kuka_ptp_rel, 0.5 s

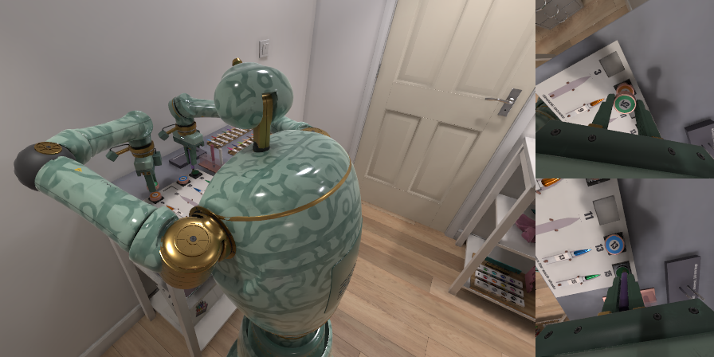R joints 102 29 -76 97 136 -130 24, 531 -122 84, 0 0 -100, 100 -1 0, 11. L joints 126 18 -108 92 139 -94 148, 525 54 82, 0 0 -100, 77 -64 0, 36. Torso joints 207. Base. Camera -169 420 625, 44 -68 -59, -82 -57 3

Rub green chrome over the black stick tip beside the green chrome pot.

R: PTP_REL {A1 1.36, A2 2.16, A3 -0.82, A4 4.44, A5 1.75, A6 0.67, A7 2.25}
R: GRIP(0.1)
L: PTP_REL {A1 0.02, A2 0.09, A3 0.00, A4 0.11, A5 -0.03, A6 0.03, A7 0.01}
L: GRIP(22.1)
